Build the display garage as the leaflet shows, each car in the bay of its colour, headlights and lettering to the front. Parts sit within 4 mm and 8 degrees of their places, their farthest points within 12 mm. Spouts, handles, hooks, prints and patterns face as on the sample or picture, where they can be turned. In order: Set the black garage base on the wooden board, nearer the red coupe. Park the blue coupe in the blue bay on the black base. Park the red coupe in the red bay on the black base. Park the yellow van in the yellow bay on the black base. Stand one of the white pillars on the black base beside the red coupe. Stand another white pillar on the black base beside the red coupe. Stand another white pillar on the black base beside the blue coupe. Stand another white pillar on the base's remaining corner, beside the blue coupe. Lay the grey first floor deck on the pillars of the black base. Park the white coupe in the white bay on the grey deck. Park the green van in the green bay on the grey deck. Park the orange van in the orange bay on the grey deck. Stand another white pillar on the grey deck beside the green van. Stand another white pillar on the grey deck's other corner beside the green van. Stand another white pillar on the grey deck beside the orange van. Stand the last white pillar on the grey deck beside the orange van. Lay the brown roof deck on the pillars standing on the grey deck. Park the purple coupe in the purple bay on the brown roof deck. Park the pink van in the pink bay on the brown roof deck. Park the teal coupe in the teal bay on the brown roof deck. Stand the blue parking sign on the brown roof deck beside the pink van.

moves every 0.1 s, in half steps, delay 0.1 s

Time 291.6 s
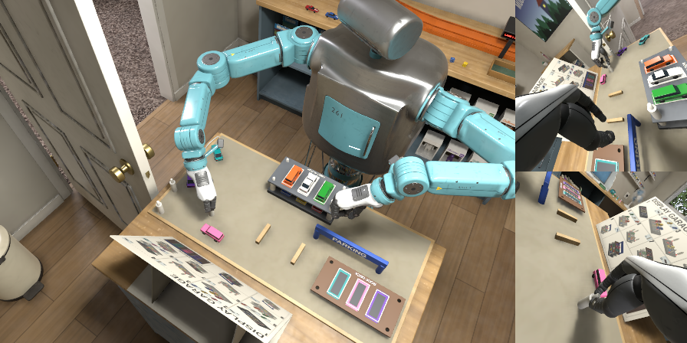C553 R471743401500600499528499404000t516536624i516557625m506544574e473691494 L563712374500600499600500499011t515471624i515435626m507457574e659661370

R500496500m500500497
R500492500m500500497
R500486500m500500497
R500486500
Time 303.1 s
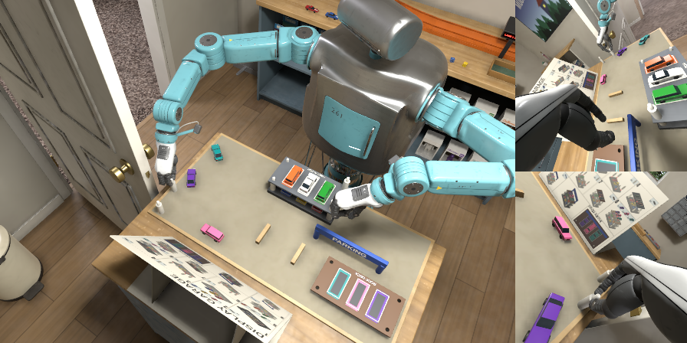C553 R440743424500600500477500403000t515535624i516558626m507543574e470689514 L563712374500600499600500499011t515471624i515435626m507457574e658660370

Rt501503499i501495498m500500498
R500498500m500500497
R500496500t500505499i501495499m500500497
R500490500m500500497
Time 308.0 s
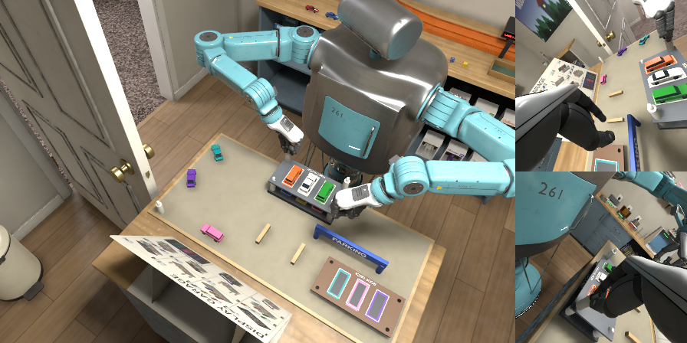C553 R533726440502600497584497445000t515536624i516555625m507544567e470684511 L563712374500600499600500499011t515471624i515435626m507457574e658660370

R500524500
R498516501
R498506501
R499504503
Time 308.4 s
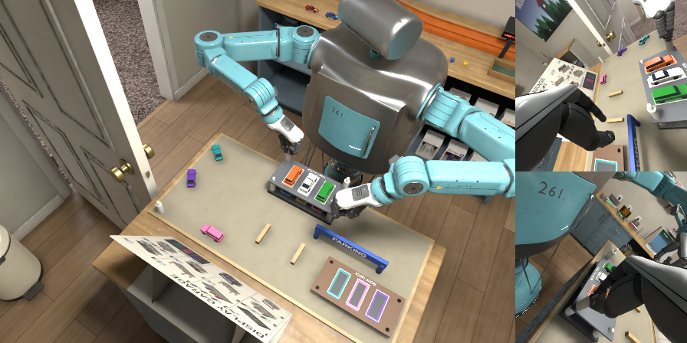C553 R533726440502600498584497446000t515536624i516555625m507544567e470684511 L563712374500600499600500499011t515471624i515435626m507457574e658660370

hold
hold
hold
hold
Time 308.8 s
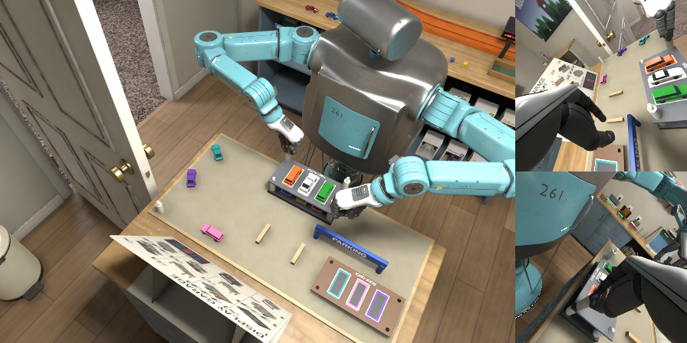C553 R533726440502600498584497446000t515535624i516556626m507544567e469684511 L563712374500600499600500499011t515471624i515435626m507457574e658660370

R500504500t500503499i500497499
Rt500499500i500499500
Ri500501500
Rt500498500i500502500
Rt500498500i500503500
Rt500497500i499504500
Rt500492500i499509500m500500502
Rt501491500
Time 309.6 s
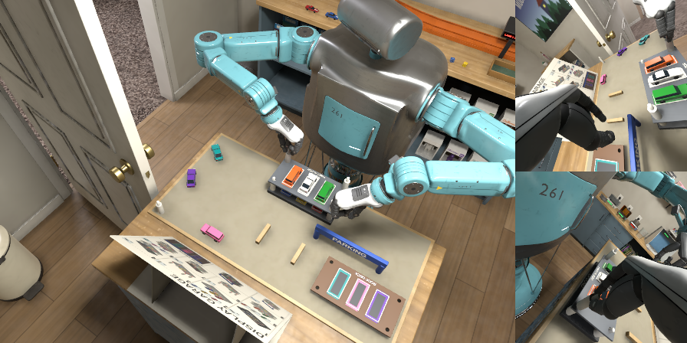C553 R533726440502600498584497446003t515533624i516559625m507544567e470684511 L563712374500600499600500499011t515471624i515435626m507457574e658660370

Rt501492500m500500502
R500496500t500499500i499501500m500500502
R500486500t500502500m500500502
R500474500t500503500i500499500m500500502
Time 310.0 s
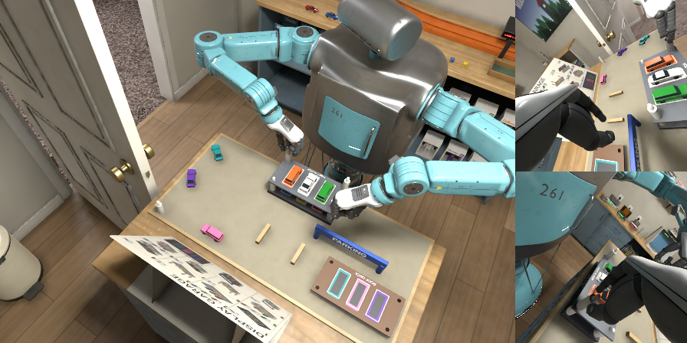C553 R533726440502600498584497446013t515526624i515565625m507544570e470684511 L563712374500600499600500499011t515471624i515435626m507457574e658660370

R497462499m499500502
R489458497500506500500m499500502e500474504
R471470488500516500500m500500502
R448484480502530499500m500500502
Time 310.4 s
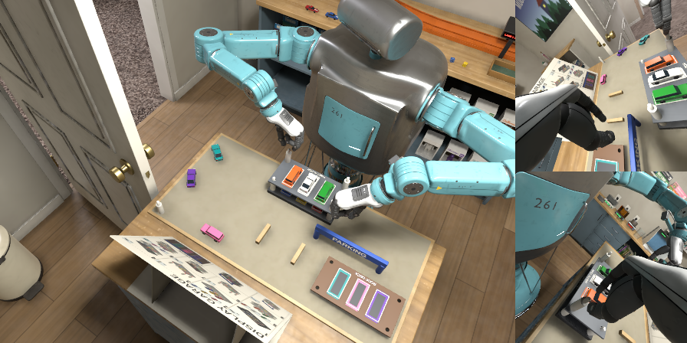C553 R531718440502600498582497443011t515528624i515565625m506543572e469681511 L563712374500600499600500499011t515471624i515435626m507457574e658660370

R423494471502546499500m500500502
R401498464501556502500
R391500458501562502500
R389502457501564502500
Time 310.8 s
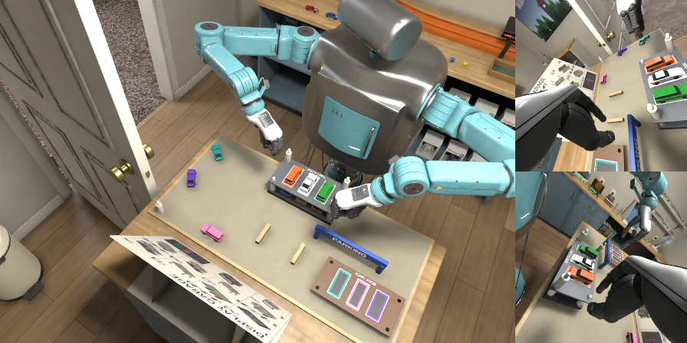C553 R514717433501600498558498419011t515528624i515565625m506543574e469680517 L563712374500600499600500499011t515471624i515435626m507457574e658660370

R388500456501566502500e500492509
R386500457499566503500e500488504
R388500456498566501500e501490488
R389500457500566500500e500490479
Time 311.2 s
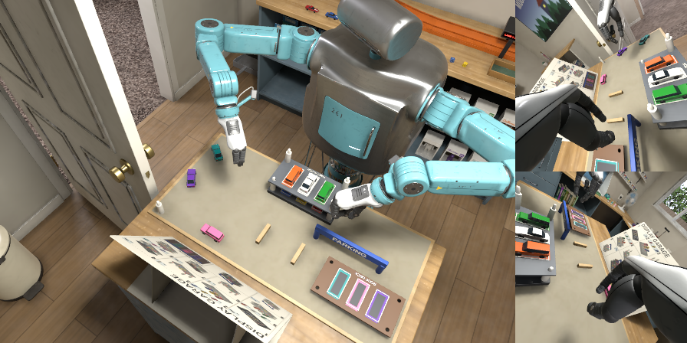C553 R487717424501600499508499400011t515528624i515565625m506543574e470678518 L563712374500600499600500499011t515471624i515435626m507457574e658660370

R388500456501564502500
R388502456501564502500
R388510456499566503500
R388524456499566503500
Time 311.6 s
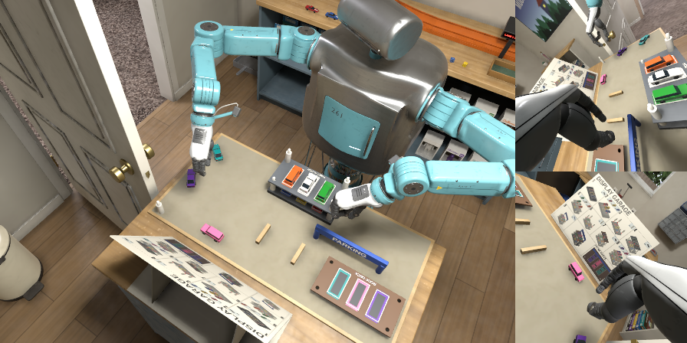C553 R463718415500600499462500407011t515528624i515565625m506543574e470677510 L563712374500600499600500499011t515471624i515435626m507457574e658660370

R388542456501566502500
R391558457500564500500
R401566460501558502500e518518420
R419560467501548502500
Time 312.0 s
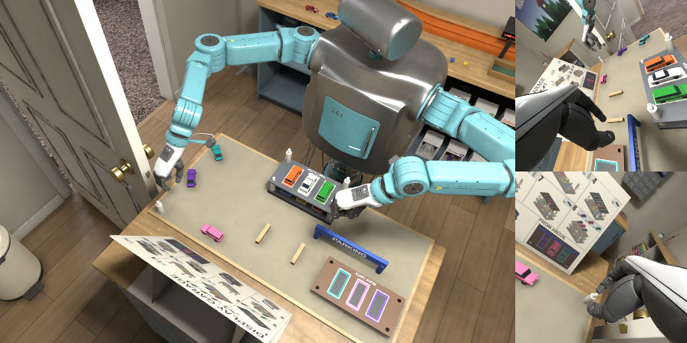C553 R440728407501600500425501434011t515528624i515565625m506543574e472680495 L563712374500600499600500499011t515471624i515435626m507457574e658660370

R441542475499534503500
R466526484499520503500
R487512493499508503500
hold
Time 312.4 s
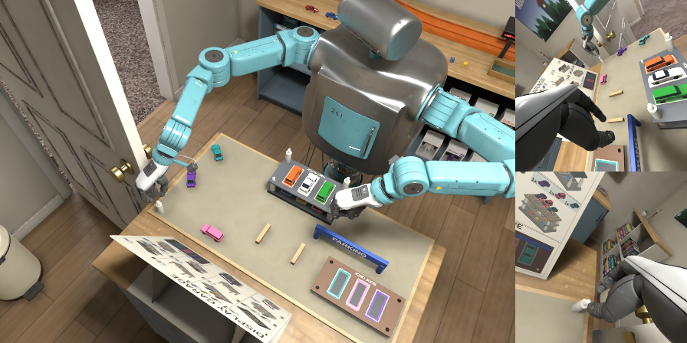C553 R432734403500600500415500447011t515528624i515565625m506543574e475683486 L563712374500600499600500499011t515471624i515435626m507457574e658660370

hold
R502500499500500500500
hold
R502508499
R500528500
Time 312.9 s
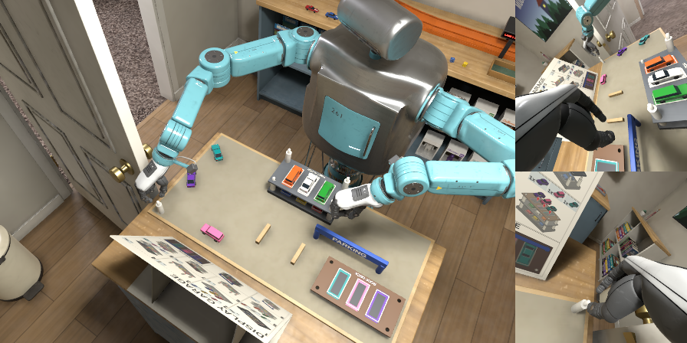C553 R432735403500600500415500448011t515528624i515565625m506543574e475683486 L563712374500600499600500499011t515471624i515435626m507457574e658660370

R501542502
R500538500
R500526500
R500512500
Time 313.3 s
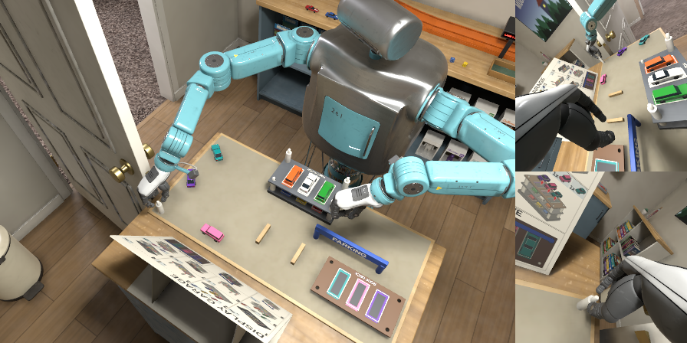C553 R432742403500600500415500448011t515528624i515565625m506543574e475686486 L563712374500600499600500499011t515471624i515435626m507457574e658660370

R500504500
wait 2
Ri500499500
R499500503t500504500i500496500
Ri500495500
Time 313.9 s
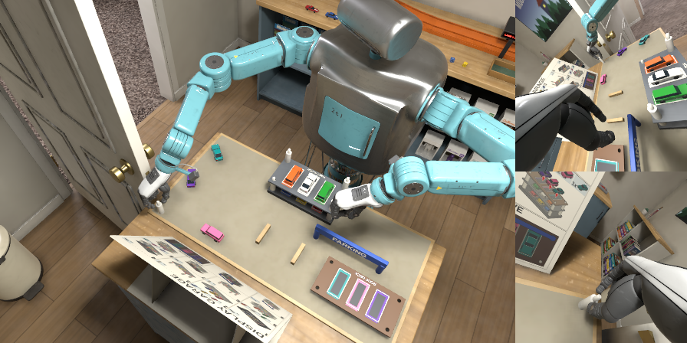C553 R432743403500600500415500448010t515528624i515564625m506543574e475687486 L563712374500600499600500499011t515471624i515435626m507457574e658660370

Ri500495500
R500496500t500503500i501495500
R500492500t500503500i501496500
R500488500t499503500
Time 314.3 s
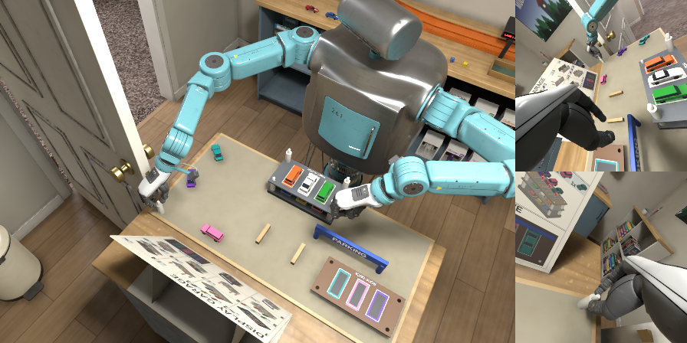C553 R432742404500600500415500448003t516533624i516558626m506543574e475687486 L563712374500600499600500499011t515471624i515435626m507457574e658660370

R502486499t500503500
R501488497t500504500
Rt500502500i500496499
Rt500503499i500494498m500500497
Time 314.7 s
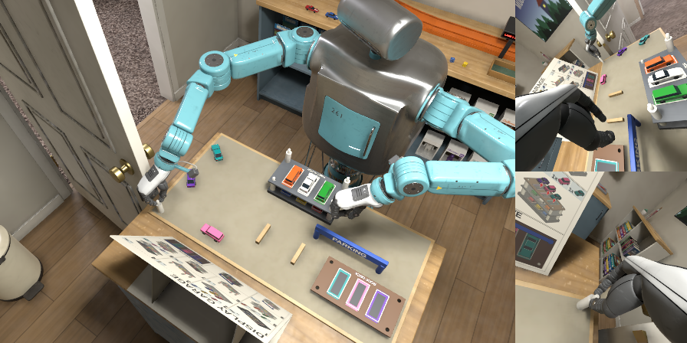C553 R432740403500600500415500448000t515536624i516557626m506543574e475686486 L563712374500600499600500499011t515471624i515435626m507457574e658660370

hold
Rt500505498i501494498m500500497
R505496502i501495499m500500497
R516488505m500500497
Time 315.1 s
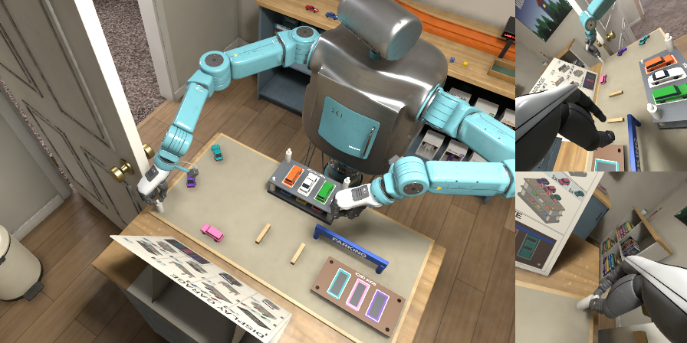C553 R432740403500600500415500448000t515535624i516555625m506544571e475686486 L563712374500600499600500499011t515471624i515435626m507457574e658660370

R534474509500502500500m500500497
R557456513e489470526
R577440518500502500500e489460531
R593430521500502500500
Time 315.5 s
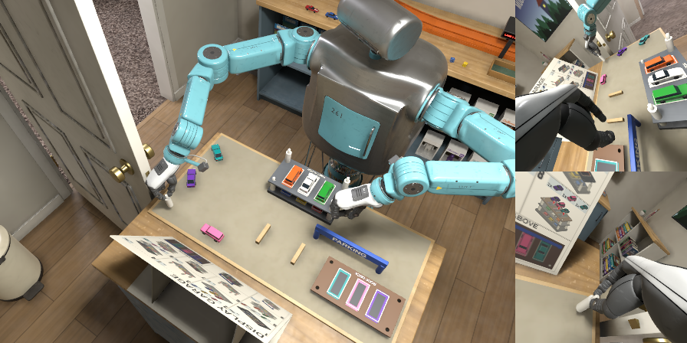C553 R441733405499600500414499448000t515535624i516555626m506544568e474683490 L563712374500600499600500499011t515471624i515435626m507457574e658660370

R604432524500502500500
R606442525500504500500
R606460525
R607476522502502499500e504476495
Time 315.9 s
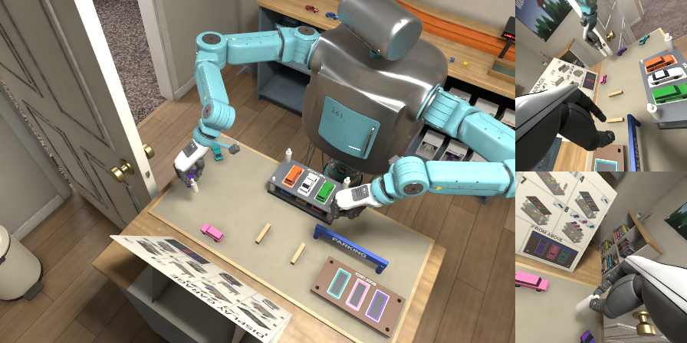C553 R462720410498600499413498450000t515535624i516555626m506544568e472675496 L563712374500600499600500499011t515471624i515435626m507457574e658660370

R607490522502502499500
R607496522500504500500
R607500522
R607500522500502500500
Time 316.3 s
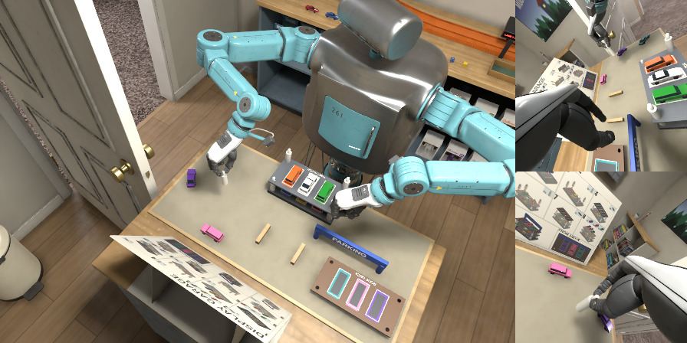C553 R484718415498600498412497452000t515535624i516555626m506544568e473672494 L563712374500600499600500499011t515471624i515435626m507457574e658660370

R607500522502502499500e520486453
R607500522502502499500e531460447
R600500521500502500500e540442447
R587500519500502500500e543436454 Le500500500
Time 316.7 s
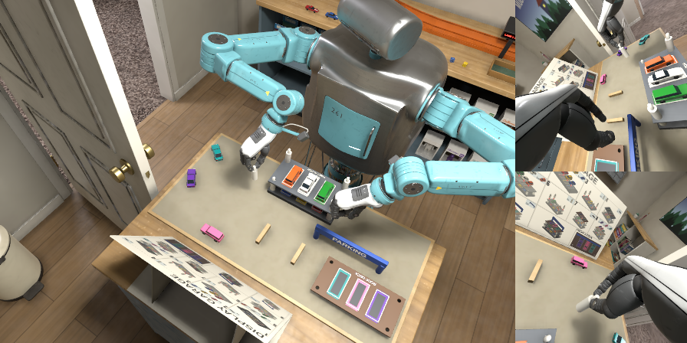C553 R507718419497600498412497453000t515535624i516555626m506544568e477668485 L563712374500600499600500499011t515471624i515435626m507457574e658660370

R568502516502502499500e541446462
R544502510502502499500e531462474
R523506506e518480486
R510510502e510490493
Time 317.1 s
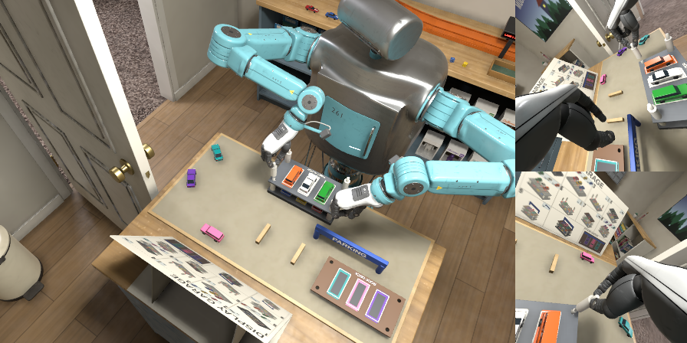C553 R520718422497600498411496455000t515535624i516555626m506544568e485657477 L563712374500600499600500499011t515471624i515435626m507457574e658660370

R503510501e505494497
R500506500
hold
hold
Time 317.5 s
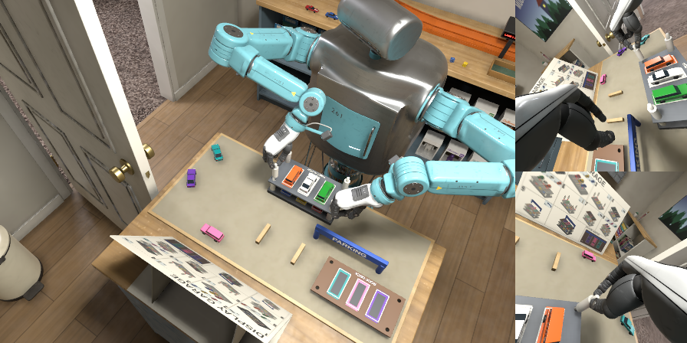C553 R520720422497600499411497455000t515535624i516555626m506544568e486655476 L563712374500600499600500499011t515471624i515435626m507457574e658660370

hold
R498504501497500504500
R497508504497500506500
R497512504496500505500
R499512503497500504500
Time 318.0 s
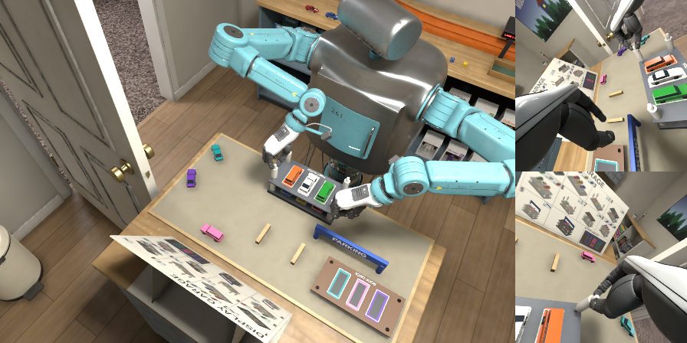C553 R520721423495600497411494455000t515535624i516555626m506544568e487656475 L563712374500600499600500499011t515471624i515435626m507457574e658660370

R500510500t502505499m500500499
R500508500
R500508500
R500510500
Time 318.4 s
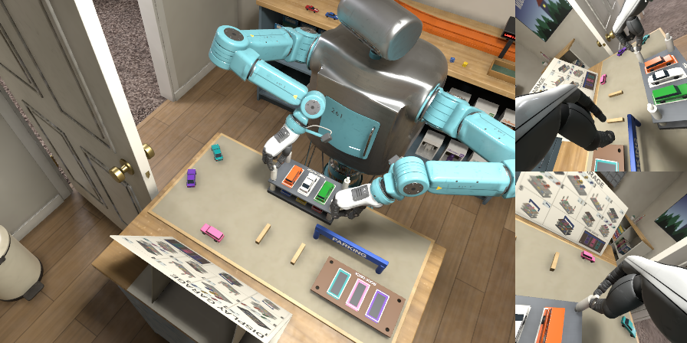C553 R520723423493600496411492455000t516535624i516555626m506544567e487657474 L563712374500600499600500499011t515471624i515435626m507457574e658660370

R500514500
R500518500
R498522501
R498522501
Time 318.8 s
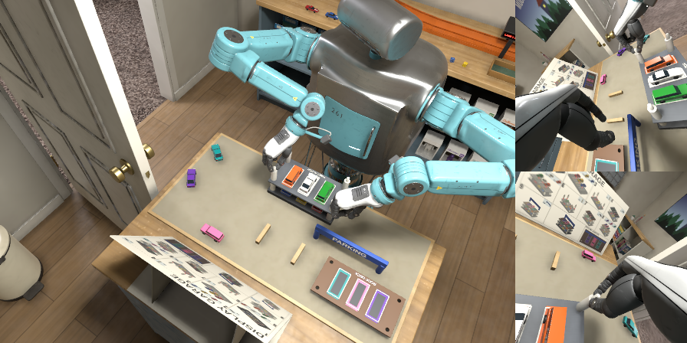C553 R520725423493600496411492455000t516536624i516555626m506544567e487658474 L563712374500600499600500499011t515471624i515435626m507457574e658660370

R497522499t500504499i501494498
R497524499
hold
hold
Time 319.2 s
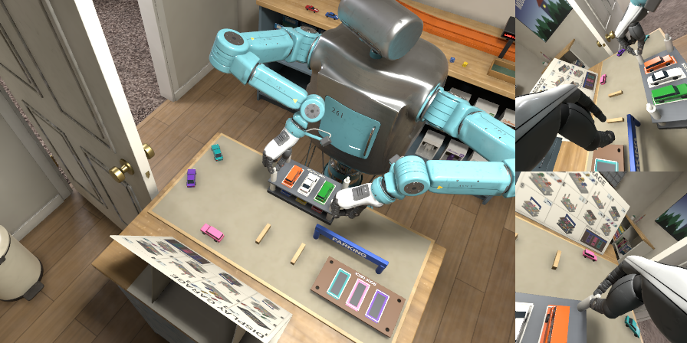C553 R520726422493600495411492455000t515536624i517555626m506544567e486659473 L563712374500600499600500499011t515471624i515435626m507457574e658660370

R496514500
R496504502
R498502501
hold
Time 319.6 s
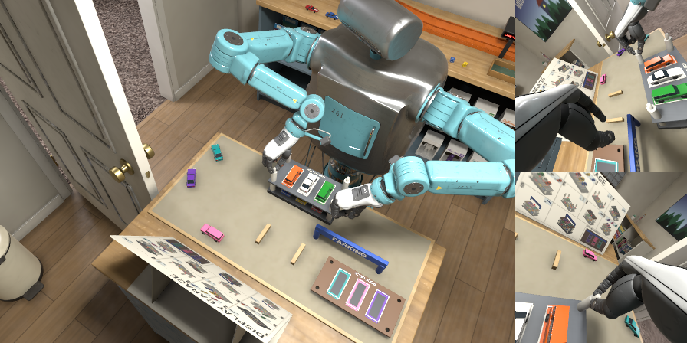C553 R520726422494600496411493455000t515535624i517555625m506544567e486659474 L563712374500600499600500499011t515471624i515435626m507457574e658660370

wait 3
Rt500502499i500498499
R498502501t500501500i500501500
Rt500499500
Rt500498500i500501500
Rt500497500i500502500
Rt500497500i500503500
Rt500493500i499508500m500500502
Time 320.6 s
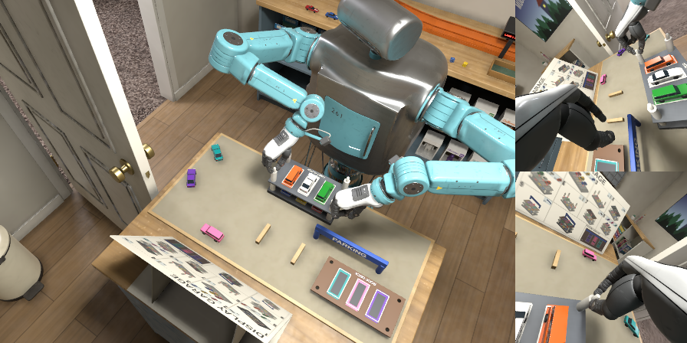C553 R519726423494600496411492455002t515533624i517556625m506544567e486659474 L563712374500600499600500499011t515471624i515435626m507457574e658660370

Rt500492500
Rt500493501m500500502
Rt500499501m500500502
Rt500503500i499501500m500500502 Li500498500m500500501
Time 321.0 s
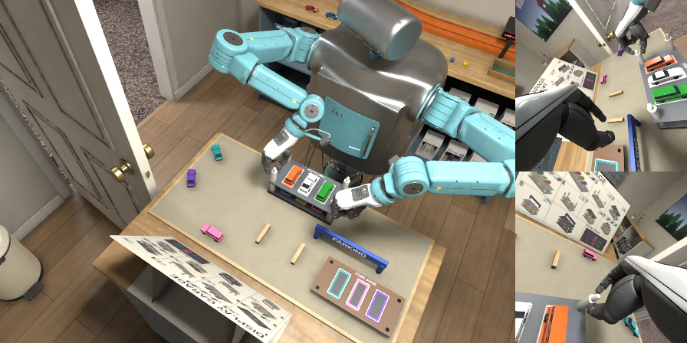C553 R519726423493600496411492455013t515526624i516564625m506544569e486659474 L563712374500600499600500499011t515471624i515435626m507457574e658660370

Rm500500502 Lt500512502i499484500m499499505
Rm500500502 Lt498533501i501461496m497480531
Rt500501500m500500502 Lt498552491i502449488m496442540
Rm500500502 Lt499549483i504456484m497419525
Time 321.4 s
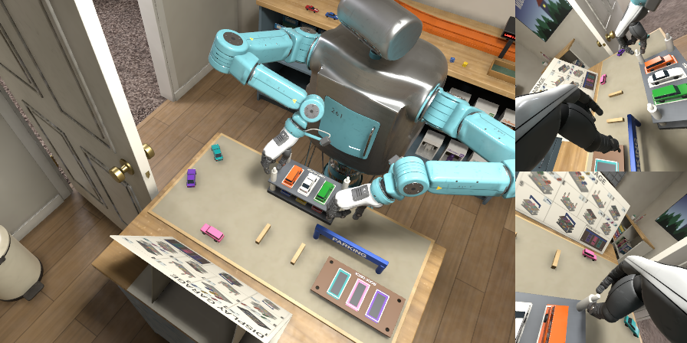C553 R519726423493600496411492455011t515528624i515565625m506543571e486659474 L563712374500600499600500499050t514493627i515408625m505449595e658660370

Rm500500502 Lt499533483i505475488m500437505
Rm500500502 Lt500516488i504486491m502469494
Lt502507493m501487494
hold
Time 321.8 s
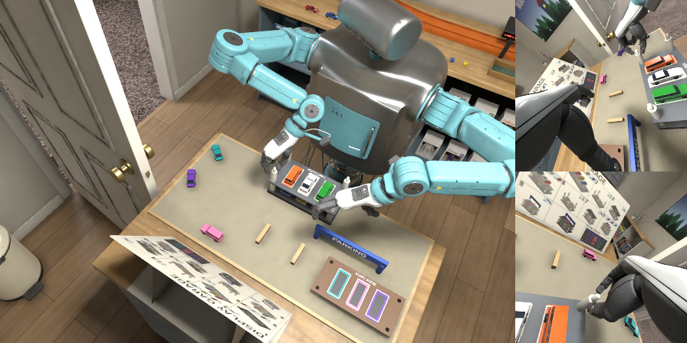C553 R519726423493600496411492455010t515529624i515565625m507543574e486659474 L563712374500600499600500499096t513535608i520372609m504375611e658660370

R500496500 L501498497500498500500t502496504i500506505m500503504
R500488500 L503490489501492502500t500489509i500513510m500511510
R498474501e503478510 L507488476501480502500t500489509m500512509
R494454501500496500500 L514500454500466500500t500491506i500506504m500505504
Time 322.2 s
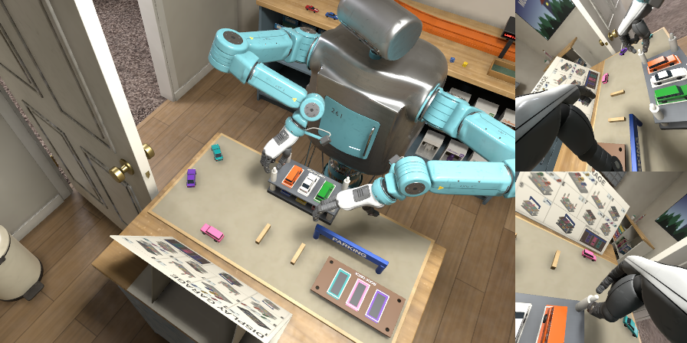C553 R519724423494600496411493455010t515529624i515565625m507543574e486659474 L563711373500600500600500503096t515529613i521379615m504378616e659660370

R483438507500490500500 L519520438499454498500t500498502i500501500m500500499
R463424515501476497500 L521544425500444500500t500503498i500502501m500501500
R441420525503462496500 L523562420500438500500i500501501m500502502
R421422535503450496500 L525570416500436500500t500499500e497514495
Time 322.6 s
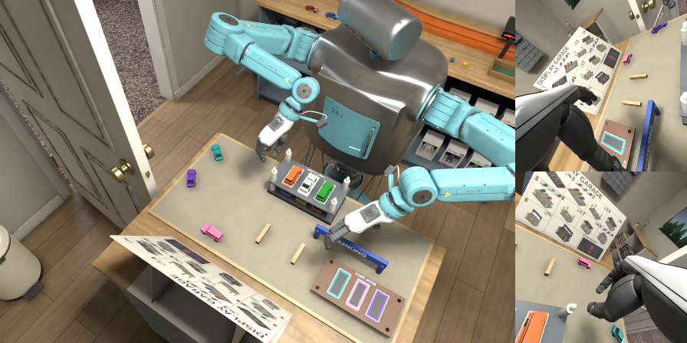C553 R514711425495600496417494444010t515529624i515565625m507543574e483652484 L567717359500600500593500537096t515526615i521383617m504381617e662661371

R408432540505442497500 L525574419498438501500t500496502e491520491
R403448543505436497500 L524576421497442499500t500497502e485538485
R404468540505436497500 L521576430499448498500t500497501i500503501m500502500e483540484
R411486537504442500500 L515568447500460500500t500499501i501500500m500501500e480532488
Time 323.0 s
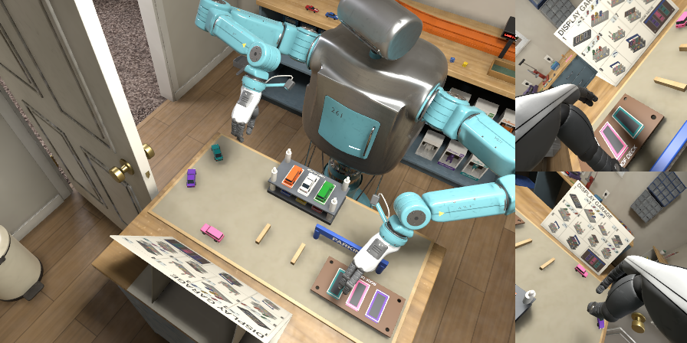C553 R495698433499600498447498415010t515529624i515565625m507543574e474657516 L572732342500600500568500573096t515524617i521384618m504383619e660666369

R426496531503452501500 L510556468498474501500e482518492
R451500522503468501500 L505538484i500499500m500499500e488512495
R473500512503480501500 L502522495499496498500
R489500506
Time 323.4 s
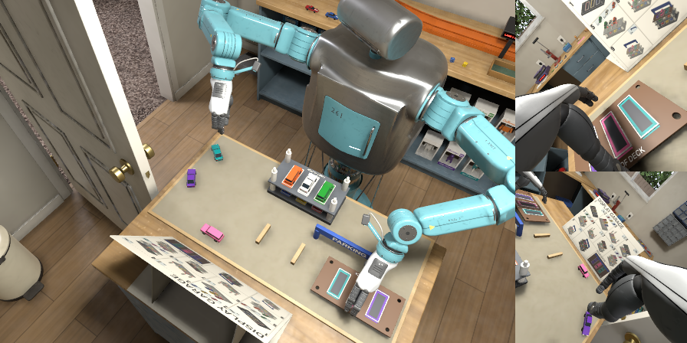C553 R482696439500600500476500403010t515529624i515565625m507543574e473666532 L574743336500600500555500583096t515522617i521384618m504383619e656671367

R496500502 L500502500500500500500
hold
hold
L501522502
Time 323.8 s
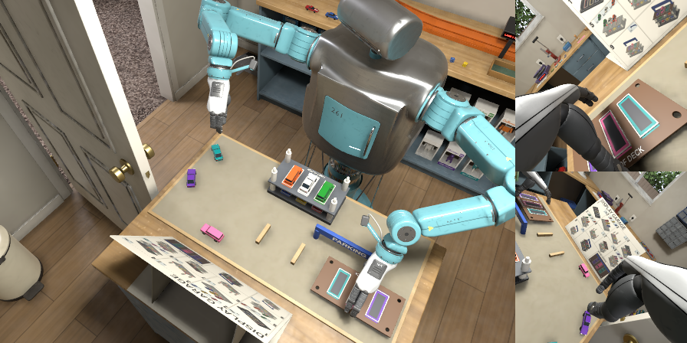C553 R481696440500600500477500403010t515529624i515565625m507543574e473667533 L574743336500600500555500583096t515522618i521384618m504383619e656671367

L503542501
L503546501
L500538500
L498530501
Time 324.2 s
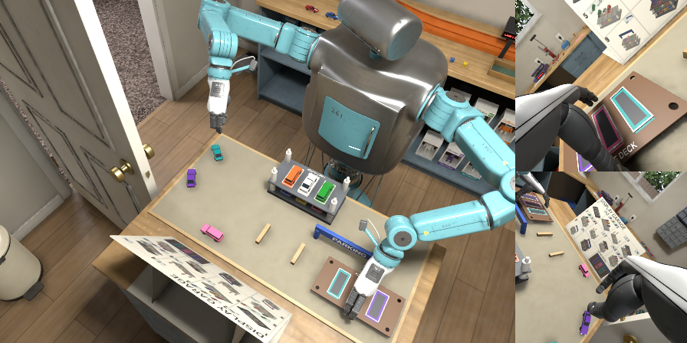C553 R481696440500600500477500403010t515529624i515565625m507543574e473667532 L574751336500600500555500583096t515522618i521384618m504383619e656674366

L498522501
L500512500
hold
hold
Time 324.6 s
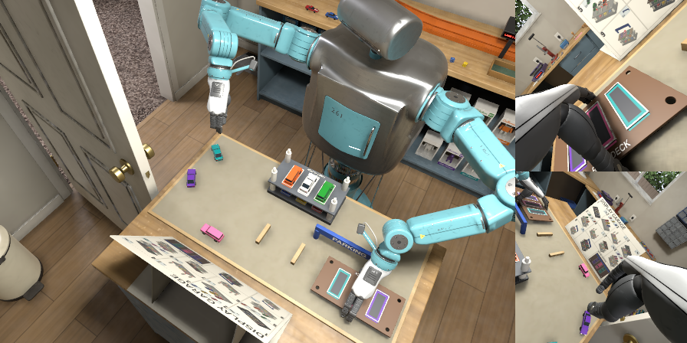C553 R481696440500600500477500403010t515529624i515565625m507543574e473667532 L574754336500600500555500583096t515522617i521384618m504383619e654677366

Lt500497501i500503502m500503502
Lt500495502i500505503m500505503
Li500504502m500505503
Lt500497502i500500499m500505503
Lt501500500i500503501m500500499
Lt500496501i500505502m500501499
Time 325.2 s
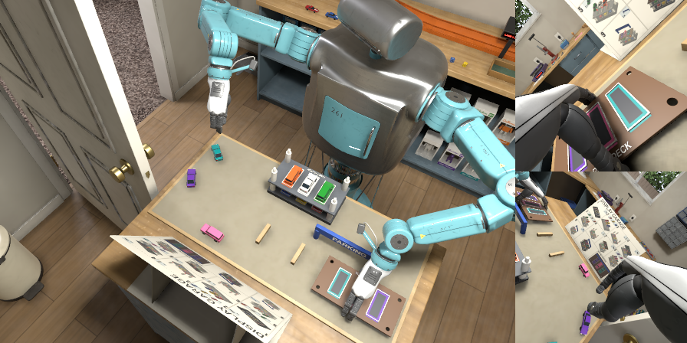C553 R481696440500600500477500403010t515529624i515565625m507543574e473667532 L574754336500600500555500583096t515520619i521387620m504388622e655677366

Lt500492503i500509504m500502500
Li500507503
Lt500491502i500508503m500503501
Lt501490502i500508503m500503501
Lt501491503i500509504
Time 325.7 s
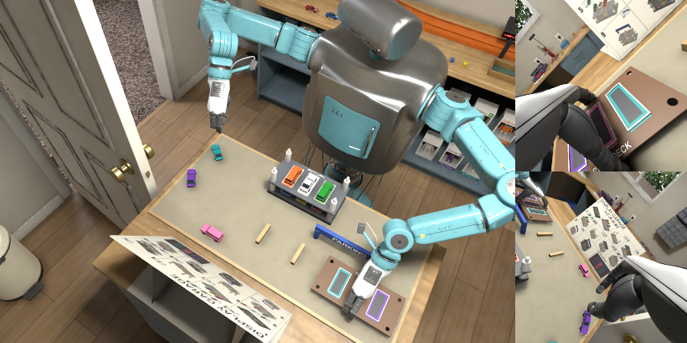C553 R481696440500600500477500403010t515529624i515565625m507543574e473667532 L574754336500600500555500583096t515516620i521388620m504391622e655677366

Lt500494502m500503501
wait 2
L500492500
L500478500
L499450498e512474505
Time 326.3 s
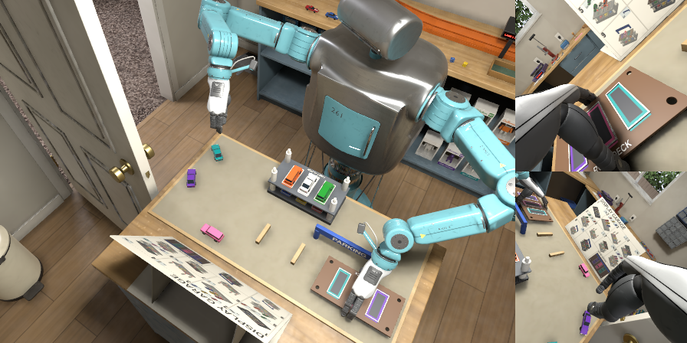C553 R481696440500600500477500403010t515529624i515565625m507543574e473667532 L574754336500600500555500583096t516516621i522386620m504391623e655677366

L499428503e515464508
L496412514e514462509
Re500500500 L490406528e509462509
L481408553e500456509
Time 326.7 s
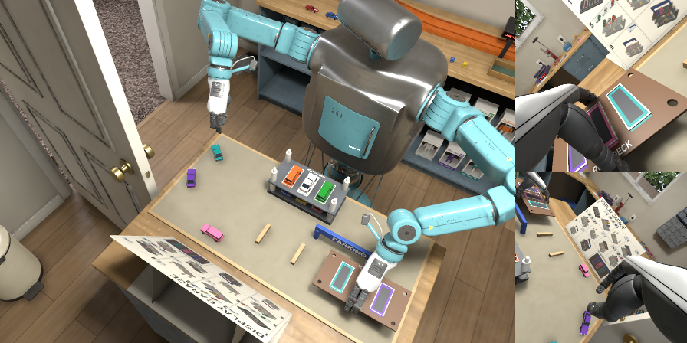C553 R481696440500600500477500403010t515529624i515565625m507543574e473667532 L574740337500600500555500583096t516516621i522386620m504391623e657671367

L472418579
L467438595
L464458603
L464480606e448464501
